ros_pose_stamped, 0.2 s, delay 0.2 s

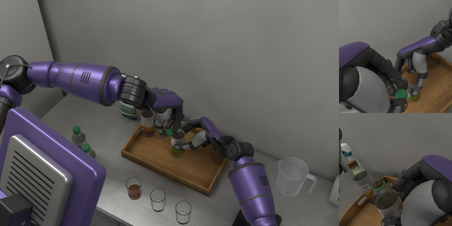R 844 -50 121, -28 77 -57, 94 34 0, 54, tips 26 42 217, 41 122 219, 11 122 219, -18 75 98, -39 73 89. L 742 -46 285, -1 0 -100, -98 19 1, 21, tips 26 -57 217, 42 -106 220, 11 -102 218, -18 -75 98, -39 -74 89. Camera -192 -586 1491, 61 34 -72, 49 -87 0
right_pose: {position: {x: 0.8436, y: -0.0497, z: 0.1215}, orientation: {x: -0.509, y: -0.726, z: -0.266, w: 0.378}}
right_gripper: {position: 0.0537}
right_thumb: {thumb_x: 0.0262, thumb_y: 0.0420, thumb_z: 0.2174}
right_index: {index_x: 0.0415, index_y: 0.1216, index_z: 0.2192}
right_middle: {middle_x: 0.0106, middle_y: 0.1222, middle_z: 0.2189}
right_ring: {ring_x: -0.0176, ring_y: 0.0746, ring_z: 0.0982}
right_little: {little_x: -0.0387, little_y: 0.0730, little_z: 0.0886}
left_pose: {position: {x: 0.7418, y: -0.0460, z: 0.2849}, orientation: {x: 0.635, y: -0.772, z: -0.002, w: 0.006}}
left_gripper: {position: 0.0206}
left_thumb: {thumb_x: 0.0265, thumb_y: -0.0572, thumb_z: 0.2172}
left_index: {index_x: 0.0421, index_y: -0.1061, index_z: 0.2197}
left_middle: {middle_x: 0.0107, middle_y: -0.1019, middle_z: 0.2184}
left_ring: {ring_x: -0.0176, ring_y: -0.0749, ring_z: 0.0979}
left_little: {little_x: -0.0387, little_y: -0.0735, little_z: 0.0890}

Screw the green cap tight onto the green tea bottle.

right_pose: {position: {x: 0.8439, y: -0.0499, z: 0.1216}, orientation: {x: -0.509, y: -0.726, z: -0.266, w: 0.378}}
right_gripper: {position: 0.0389}
right_thumb: {thumb_x: 0.0284, thumb_y: 0.0667, thumb_z: 0.2121}
right_index: {index_x: 0.0402, index_y: 0.1101, index_z: 0.2168}
right_middle: {middle_x: 0.0101, middle_y: 0.1106, middle_z: 0.2153}
right_ring: {ring_x: -0.0179, ring_y: 0.0750, ring_z: 0.0981}
right_little: {little_x: -0.0380, little_y: 0.0731, little_z: 0.0886}
left_pose: {position: {x: 0.7991, y: -0.0439, z: 0.2941}, orientation: {x: 0.745, y: -0.667, z: 0.000, w: -0.002}}
left_gripper: {position: 0.0055}
left_thumb: {thumb_x: 0.0289, thumb_y: -0.0758, thumb_z: 0.2117}
left_index: {index_x: 0.0400, index_y: -0.0940, index_z: 0.2164}
left_middle: {middle_x: 0.0106, middle_y: -0.0953, middle_z: 0.2157}
left_ring: {ring_x: -0.0180, ring_y: -0.0755, ring_z: 0.0974}
left_little: {little_x: -0.0377, little_y: -0.0726, little_z: 0.0896}
